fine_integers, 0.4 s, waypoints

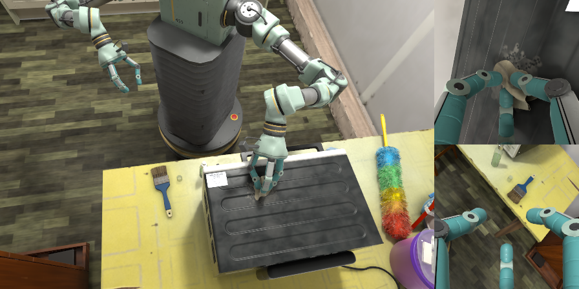R 439 -40 265, 29 71 -64, 91 -42 -5, 55, tips 0 -36 147, 31 18 147, -31 18 147. L 558 529 329, 70 28 -66, 1 -93 -38, 13, tips 0 14 146, 13 -7 146, -12 -7 146. Camera 867 502 1068, -43 -18 -89, -49 87 6
43933,-3966,26462,-20954,-13109,-9321,5545,0,-3593,14692,3085,1781,14666,-3085,1781,14666,55815,52873,32854,-25645,1941,-10496,1270,0,1405,14635,1286,-718,14647,-1217,-746,14581

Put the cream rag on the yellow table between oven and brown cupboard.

43994,-3923,26418,-20956,-13108,-9307,5581,0,-3594,14687,3080,1765,14693,-3080,1765,14694,59190,51362,32727,-25651,1941,-10469,0,0,266,14016,-192,142,13728,153,110,13723
